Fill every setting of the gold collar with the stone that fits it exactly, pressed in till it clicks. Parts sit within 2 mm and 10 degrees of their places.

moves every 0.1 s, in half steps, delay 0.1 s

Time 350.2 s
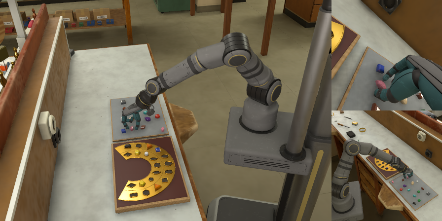C535 R463699509500600501401500516013t513522605i513557605m505537562e554610490

hold
Rt500504499i500498500
Rt500506499i500496500
Rt500505500i500496500
Rt500504500i500495500
Rt500503500i500495500
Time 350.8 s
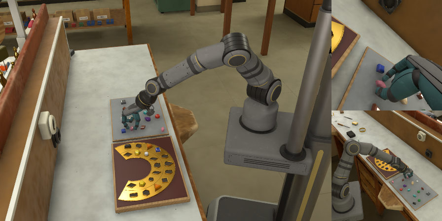C535 R463699509500600501401500516007t513526604i513555605m505537562e554610490

Rt500504500i501495500
Rt500504500i501494500
Rt500501500
Rt500503499i500495498
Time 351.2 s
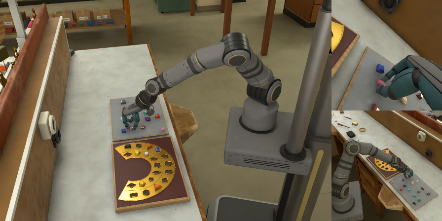C535 R463699509500600501401500516002t513529605i513552606m505537562e554610491

Rt500506498i501493497m500500497
hold
Rt500508498i501493498
Rm500500497
